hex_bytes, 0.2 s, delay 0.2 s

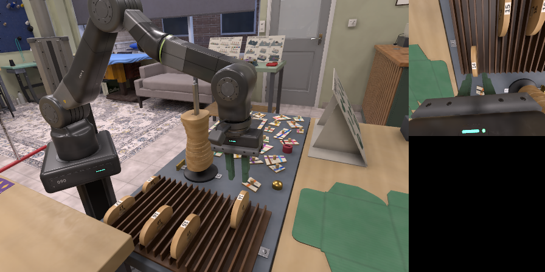R 67 333 464, 6 100 -1, -90 6 44, 24. Base. Camera 464, -2 43 90, 100 5 0

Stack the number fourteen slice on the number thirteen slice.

81A7EC8377E67FE80AC7F800800800
